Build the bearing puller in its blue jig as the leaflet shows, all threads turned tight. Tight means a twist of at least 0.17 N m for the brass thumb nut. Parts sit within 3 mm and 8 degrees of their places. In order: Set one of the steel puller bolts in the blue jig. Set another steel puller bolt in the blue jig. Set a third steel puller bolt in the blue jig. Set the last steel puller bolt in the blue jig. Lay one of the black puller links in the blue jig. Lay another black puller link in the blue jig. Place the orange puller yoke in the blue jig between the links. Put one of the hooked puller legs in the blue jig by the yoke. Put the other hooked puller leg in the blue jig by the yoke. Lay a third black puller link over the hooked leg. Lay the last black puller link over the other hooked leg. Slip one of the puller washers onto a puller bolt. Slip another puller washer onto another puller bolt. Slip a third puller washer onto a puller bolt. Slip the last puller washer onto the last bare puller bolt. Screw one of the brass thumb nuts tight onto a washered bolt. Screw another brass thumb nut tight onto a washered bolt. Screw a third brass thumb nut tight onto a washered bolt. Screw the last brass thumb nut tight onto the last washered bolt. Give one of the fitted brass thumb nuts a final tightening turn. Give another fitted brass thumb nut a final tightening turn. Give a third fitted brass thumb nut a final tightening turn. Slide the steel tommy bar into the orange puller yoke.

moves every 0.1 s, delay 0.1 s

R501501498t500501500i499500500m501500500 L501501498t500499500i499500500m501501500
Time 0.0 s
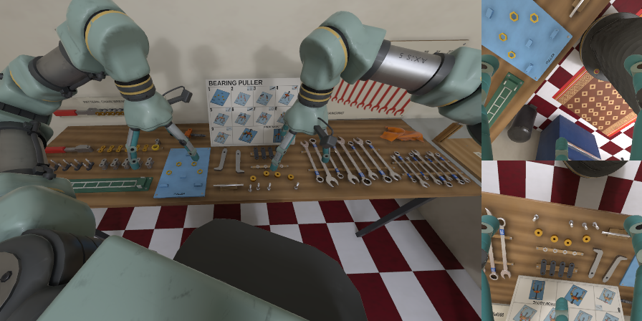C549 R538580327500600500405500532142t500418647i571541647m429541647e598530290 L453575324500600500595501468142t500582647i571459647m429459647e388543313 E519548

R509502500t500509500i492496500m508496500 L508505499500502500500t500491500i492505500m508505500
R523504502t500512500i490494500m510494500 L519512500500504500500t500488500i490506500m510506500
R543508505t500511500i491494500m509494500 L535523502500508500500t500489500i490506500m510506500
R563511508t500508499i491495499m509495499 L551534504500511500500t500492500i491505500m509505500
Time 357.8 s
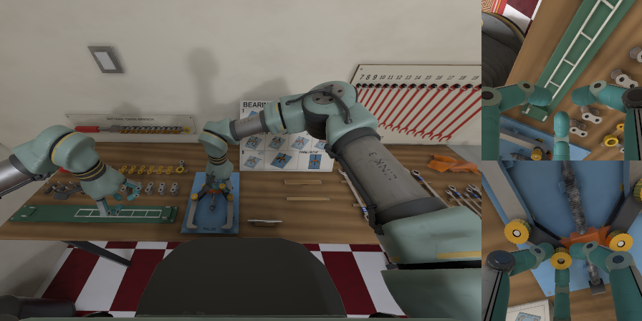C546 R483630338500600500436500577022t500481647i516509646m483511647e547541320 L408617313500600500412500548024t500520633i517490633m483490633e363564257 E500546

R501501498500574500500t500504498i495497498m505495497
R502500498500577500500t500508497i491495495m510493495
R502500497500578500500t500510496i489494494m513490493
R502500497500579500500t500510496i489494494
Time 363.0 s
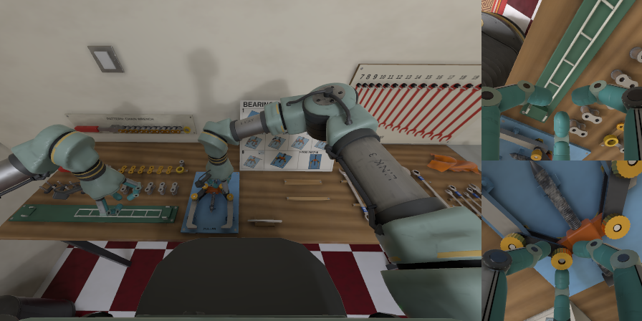C546 R484629338500600500450500587031t500477647i520511646m480512647e547542320 L408617313500600500412500548024t500520633i517490633m483490633e363564257 E500546

R501500498500486500500
hold
hold
hold
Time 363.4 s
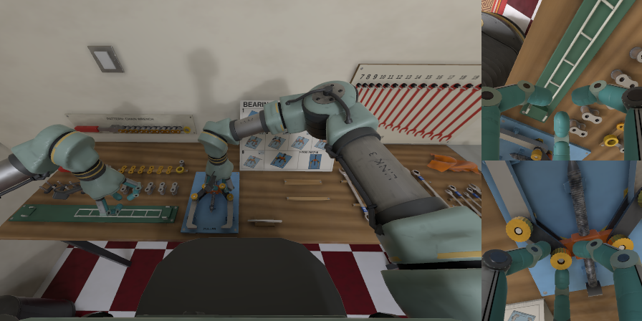C546 R484629338500600500428500569031t500477647i520511646m480512647e547541320 L408617313500600500412500548024t500520633i517490633m483490633e363564257 E500546

R501500498500501500500t500505500i497499501m504497500
R501500498500503500500t500506500i496498501m505497500
R501500498500505500500t500506500i496498500
R502500498500509500500i495497500m505497500
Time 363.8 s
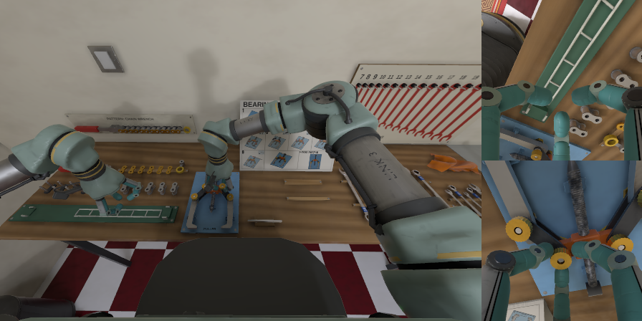C546 R484629338500600500428500570024t500481647i518510647m482510647e547541320 L408617313500600500412500548024t500520633i517490633m483490633e363564257 E500546

R501500498500527500500t500500499i495497499m501499499
R501501498500548500500i495497500
R501501498500565500500t500505498i496498498m505496497
R502501498500572500500t500510497i493497496m510493495
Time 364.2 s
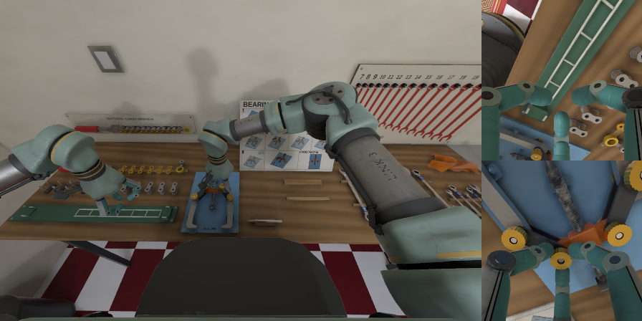C546 R483629338500600500453500588022t500481647i515508647m483511647e547542320 L408617313500600500412500548024t500520633i517490633m483490633e363564257 E500546

R502500498500575500500t500510497i492497496m511491495
R502500498500576500500i492497496
R501500498500577500500i491497496e501516501
R501500498501577500500
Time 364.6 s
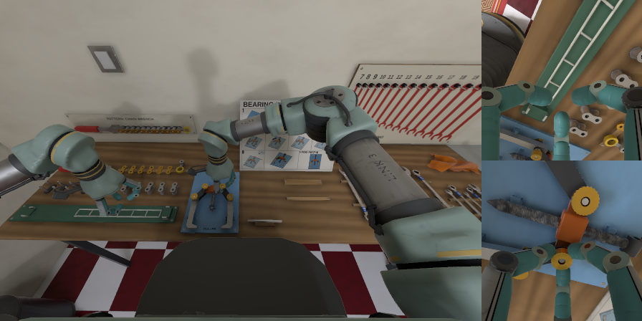C546 R484629338500600500531500595019t500483647i515508647m484511647e548543320 L408617313500600500412500548024t500520633i517490633m483490633e363564257 E500546

R501500498501576500500t500509496i489496495m510490494
R501500498500576500500t500510496i488495494m512489493
R501500497500576500500t500511495i487495493m513488492
R501500497500577500500
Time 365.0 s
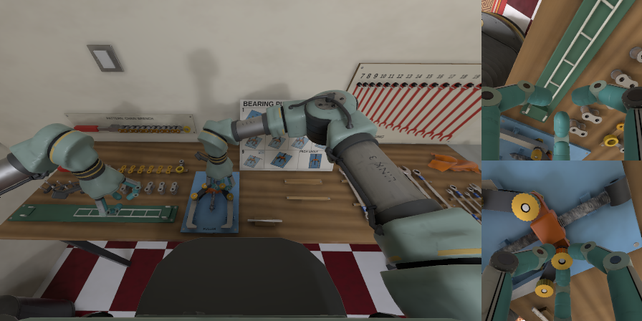C546 R484629338500600500591500542019t500483647i515508647m484511647e549546320 L408617313500600500412500548024t500520633i517490633m483490633e363564257 E500546

R501500497500577500500e501521501
R501500497500577500500m512488493
R501500497500576500500
R501500497500576500500
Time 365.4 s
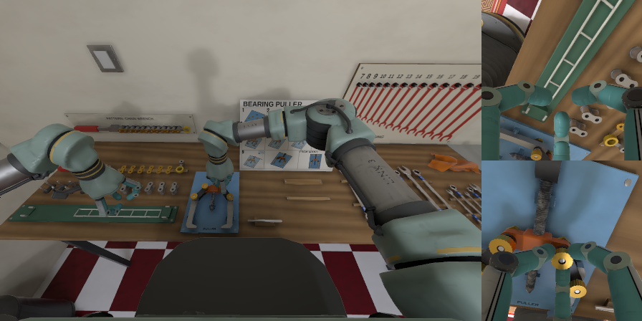C546 R484629338500600500592500462019t500483647i515508646m485510647e550550321 L408617313500600500412500548024t500520633i517490633m483490633e362564257 E500546

R500500497500576500500
R500500497500577500500
R500500497500577500500
R500500497500577500500
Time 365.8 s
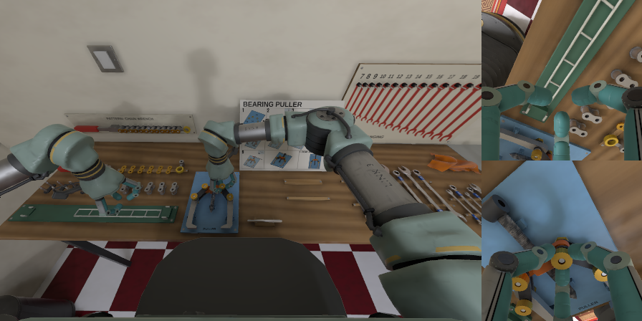C546 R484629338500600500535500406019t500483647i515508646m484510647e551554321 L408617313500600500412500548024t500520633i517490633m483490633e362564257 E500546

R500500497500576500500
R499500497500572500500
R499500497500553500500
R499500497500531500500
